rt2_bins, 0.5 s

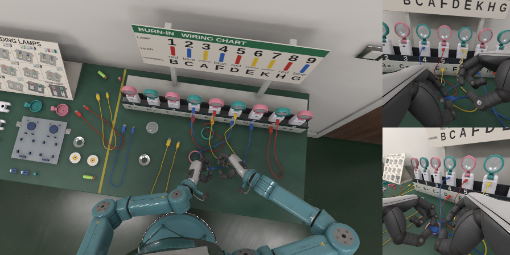R 401 -229 123, 0 71 -71, 100 0 0, 8, tips 18 30 106, 18 64 107, 6 43 74. L 402 -204 105, 5 -70 -71, -100 -6 -1, 1, tips 18 -34 106, 18 -57 108, 7 -44 66. Base. Camera 274 -97 1357, 24 -4 -97, -13 -99 1

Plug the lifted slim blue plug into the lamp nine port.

0 128 141 114 128 128 128 234 128 128 128 128 128 128 128 128 128 128 128 128 128 128 128 255 128 128 128 128 128 128 128 128 128 128 128 128
